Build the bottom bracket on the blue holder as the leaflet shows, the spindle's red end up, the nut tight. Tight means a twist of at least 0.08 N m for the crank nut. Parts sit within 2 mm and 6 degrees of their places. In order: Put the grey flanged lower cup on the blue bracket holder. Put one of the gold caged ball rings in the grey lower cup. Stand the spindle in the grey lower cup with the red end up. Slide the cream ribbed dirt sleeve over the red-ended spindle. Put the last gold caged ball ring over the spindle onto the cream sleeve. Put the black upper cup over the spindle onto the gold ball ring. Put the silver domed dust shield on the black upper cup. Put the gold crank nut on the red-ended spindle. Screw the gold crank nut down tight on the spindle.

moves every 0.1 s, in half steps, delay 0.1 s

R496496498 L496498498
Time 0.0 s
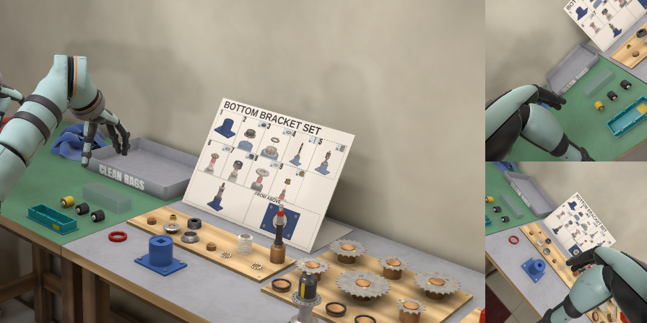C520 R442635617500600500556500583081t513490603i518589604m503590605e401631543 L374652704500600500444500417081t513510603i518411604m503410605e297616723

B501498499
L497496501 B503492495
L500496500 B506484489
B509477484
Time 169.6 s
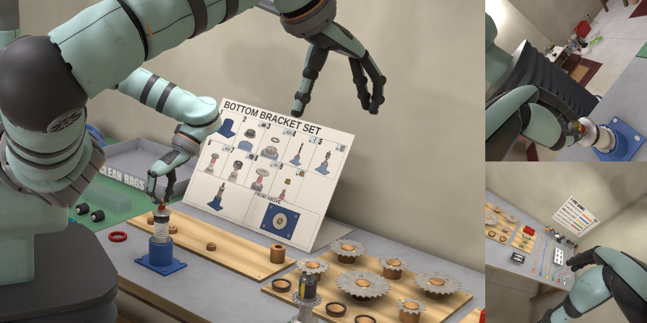C520 R534567486500600500591500541081t513490603i518589604m503590605e457551437 L467674658500600500575500566010t513474604i520450606m506451605e421603679

L499498498500564500500t502481492i498510496m499508496
L499498498500590500500t502481493i498511496m500509496
L499498498502602499500t501482493i498512496m500510496
L500498500502596499500
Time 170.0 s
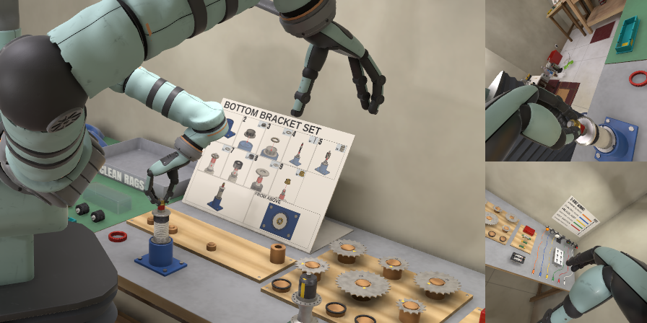C520 R535567486500600500591500541081t513490603i518589604m503590605e458551437 L467674657500600499599500514006t516470604i521451605m504452604e427604676

L498498501503558501500t496483493m500508496
L498498501503520501500
L499498503500504500500t492484494m501506497
Lt491485494m501505497
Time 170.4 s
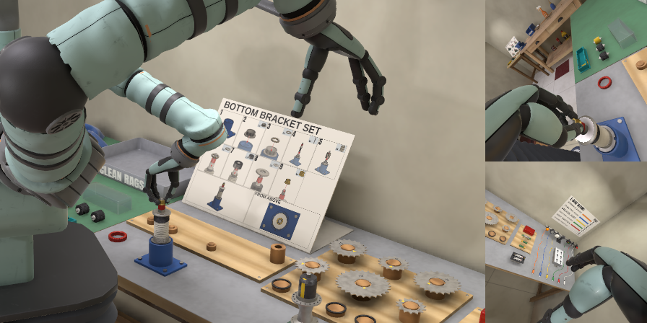C520 R534567485500600500591500541081t513490603i518589604m503590605e458551437 L467674657500600500597500478005t520469603i521450606m504454604e429604676

hold
L497498504502492499500t493490496i498508497m500504498
L497498504502454499500t497496499i499503499m500501499
L496498502499414498500t500501500i500499500m500499500
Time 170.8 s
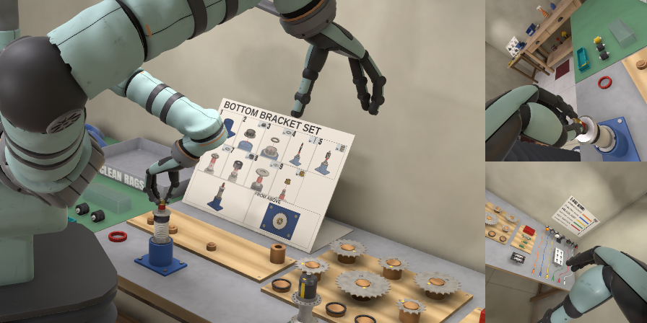C520 R534567485500600500591500541081t513490603i518589604m503590605e458551437 L467674657500600500598500480005t520470604i521450606m505454604e429604676

L496498502499402498500i500498500m500499500
L496498502500408500500t501501500i500498500m500499500
L496496502500434500500t501502500i500497500m500498500
L497496499499462498500t500505500i500493500m500493500
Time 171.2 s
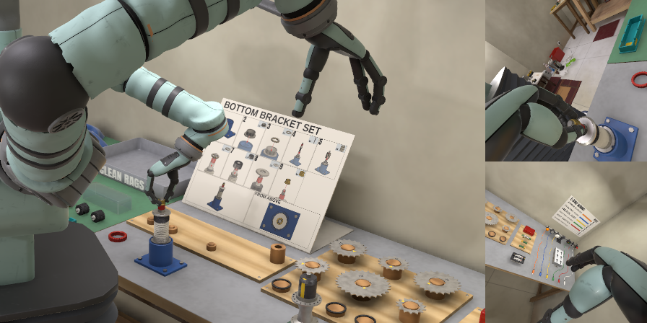C520 R535567486500600500591500541081t513490603i518589604m503590605e458551437 L467674657500600500589500545010t519472604i521448606m504451605e424603678

L496498497499480498500t497507500i499494500m500491500
L497498499500488500500t495505500m501494500
L500496500500492500500t495502500
hold
